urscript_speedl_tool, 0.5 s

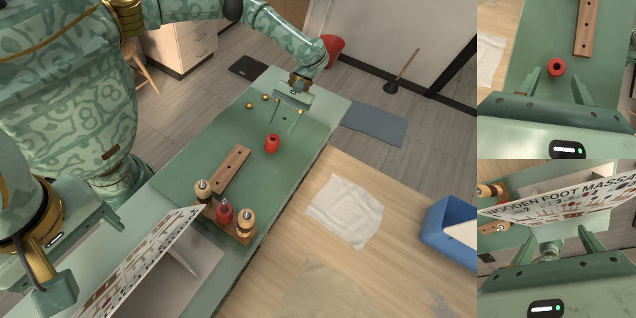R -191 361 80, 0 100 0, -58 0 -82, 80. L 150 569 498, -31 83 -46, -83 0 56, 59. Base. Camera 1552, 4 84 55, 100 -4 0

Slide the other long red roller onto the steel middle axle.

speedl(in_tool([0.000, 0.000, 0.000, 0.00, 0.00, 0.00]), a=5) # right
rq_move(70) # right
speedl(in_tool([-0.009, -0.001, 0.108, 0.00, 0.00, 0.00]), a=5) # left
rq_move(118) # left
set_base([0.000, 0.000, 0.000])
